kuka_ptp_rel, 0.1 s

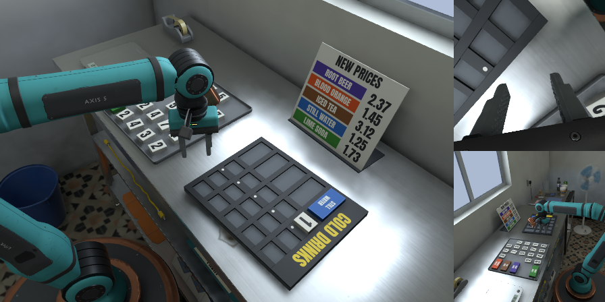R joints 16 -23 118 -1 85 -72, 405 -98 76, 0 -1 -100, -83 56 0, 50. Camera 32 -649 730, 46 54 -70, 76 -65 0

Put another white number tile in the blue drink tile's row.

PTP_REL {A1 -3.94, A2 -0.92, A3 0.76, A4 -0.02, A5 0.02, A6 -0.19}
